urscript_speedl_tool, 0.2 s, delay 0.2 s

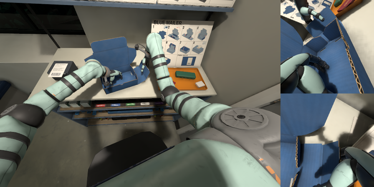R 44 472 472, -26 83 -49, 18 54 82, 54, tips 13 6 105, 18 73 105, 3 73 105. L -131 516 399, 0 100 1, -66 1 -75, 64, tips 12 0 104, 18 -77 106, 4 -77 105. Base. Camera 530, 5 86 51, 100 -6 0

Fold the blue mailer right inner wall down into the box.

speedl(in_tool([0.065, -0.091, -0.063, -0.23, -0.14, 0.03]), a=5) # right
rq_move(85) # right
set_thumb([0.000, 0.000, 0.000]) # right
set_index([0.000, 0.000, 0.000]) # right
set_middle([0.000, 0.000, 0.000]) # right
speedl(in_tool([-0.001, 0.002, 0.000, 0.00, 0.00, 0.00]), a=5) # left
rq_move(54) # left
set_thumb([0.000, 0.000, 0.000]) # left
set_index([0.000, 0.000, 0.000]) # left
set_middle([0.000, 0.000, 0.000]) # left
set_base([0.000, 0.000, 0.00])
